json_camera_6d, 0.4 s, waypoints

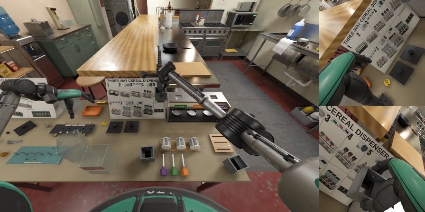R 6 -87 665, -1 70 71, -7 -71 70, 59, tips 15 8 125, 24 82 125, 6 82 125, -10 42 56, -22 41 51. L -386 12 537, -1 69 72, -43 65 -63, 96, tips 15 12 123, 21 -106 124, 4 -106 125, -13 -107 122, -28 -104 102. Base. Head 0 45. Camera 1457, 0 -70 -71
{"right": {"position": [0.006, -0.087, 0.665], "rotation": [-0.998, 0.040, -0.053, -0.065, -0.708, 0.703], "gripper": 0.059, "thumb": [0.015, 0.008, 0.125], "index": [0.024, 0.082, 0.125], "middle": [0.006, 0.082, 0.125], "ring": [-0.010, 0.042, 0.056], "little": [-0.022, 0.041, 0.051]}, "left": {"position": [-0.386, 0.012, 0.537], "rotation": [0.901, 0.317, -0.296, -0.434, 0.647, -0.627], "gripper": 0.096, "thumb": [0.015, 0.012, 0.123], "index": [0.021, -0.106, 0.124], "middle": [0.004, -0.106, 0.125], "ring": [-0.013, -0.107, 0.122], "little": [-0.028, -0.104, 0.102]}, "base": [0.000, 0.000, 0.000], "head": [-0.001, 0.784]}

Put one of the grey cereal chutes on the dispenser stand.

{"right": {"position": [0.094, -0.128, 0.662], "rotation": [-1.000, 0.005, -0.019, -0.017, -0.711, 0.703], "gripper": 0.045, "thumb": [0.016, 0.024, 0.124], "index": [0.023, 0.074, 0.125], "middle": [0.006, 0.075, 0.124], "ring": [-0.011, 0.042, 0.056], "little": [-0.021, 0.041, 0.051]}, "left": {"position": [-0.386, 0.012, 0.536], "rotation": [0.901, 0.317, -0.296, -0.434, 0.647, -0.627], "gripper": 0.096, "thumb": [0.015, 0.012, 0.123], "index": [0.021, -0.106, 0.124], "middle": [0.004, -0.106, 0.125], "ring": [-0.013, -0.107, 0.122], "little": [-0.028, -0.104, 0.102]}, "base": [0.000, 0.000, 0.000], "head": [-0.002, 0.783]}
